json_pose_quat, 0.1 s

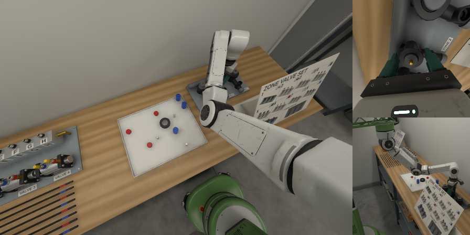R 791 -276 72, 0 0 -100, -92 -40 0, 69. Base. Head -28 68. Camera 493 168 629, 33 -18 -93, -47 -88 0
{"arm": {"position": [0.791, -0.276, 0.072], "rotation": [0.001, -0.837, 0.548, 0.002], "gripper": 0.069}, "base": [0.000, 0.000, 0.000], "head": [-0.490, 1.187]}

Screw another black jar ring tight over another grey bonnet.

{"arm": {"position": [0.792, -0.277, 0.072], "rotation": [0.000, -0.836, 0.548, 0.002], "gripper": 0.029}, "head": [-0.490, 1.185]}
